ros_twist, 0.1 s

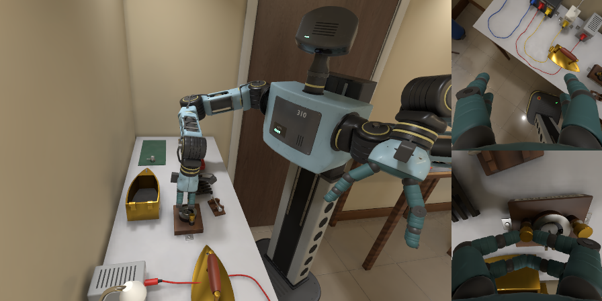R 466 -81 38, 11 -5 -99, 40 92 0, 11, tips 19 -14 107, 19 13 108, -19 5 103, -19 -5 103. L 317 376 317, 42 8 -90, 27 -96 3, 112, tips 19 66 131, 19 -66 131, -19 -66 131, -19 66 131. Base. Camera 720 496 583, -51 -73 -46, -84 53 10

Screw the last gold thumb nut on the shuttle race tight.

right_twist: {linear: {x: -0.037, y: -0.024, z: 0.000}, angular: {x: -0.03, y: -0.01, z: -2.07}}
right_gripper: {position: 0.000}
right_thumb: {thumb_x: 0.000, thumb_y: 0.000, thumb_z: 0.000}
right_index: {index_x: 0.000, index_y: 0.000, index_z: 0.000}
right_middle: {middle_x: 0.000, middle_y: 0.000, middle_z: 0.000}
right_ring: {ring_x: 0.000, ring_y: 0.000, ring_z: 0.000}
left_twist: {linear: {x: 0.000, y: 0.000, z: 0.000}, angular: {x: 0.00, y: 0.00, z: 0.00}}
left_gripper: {position: 0.112}
left_thumb: {thumb_x: 0.000, thumb_y: 0.000, thumb_z: 0.000}
left_index: {index_x: 0.000, index_y: 0.000, index_z: 0.000}
left_middle: {middle_x: 0.000, middle_y: 0.000, middle_z: 0.000}
left_ring: {ring_x: 0.000, ring_y: 0.000, ring_z: 0.000}
cmd_vel: {linear: {x: 0.000, y: 0.000}, angular: {z: 0.00}}
